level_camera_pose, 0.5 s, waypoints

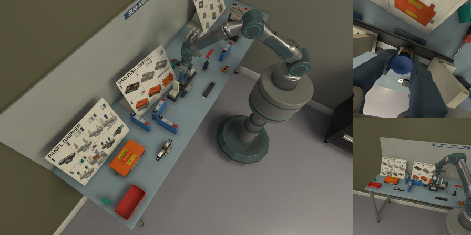R 118 1204 966, 0 100 0, 45 0 90, 35. Base. Camera 1334, 5 88 47, 100 -6 0
R530801491500600500545500590035 B500500500

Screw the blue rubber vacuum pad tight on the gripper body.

R532801488500600500600500510026
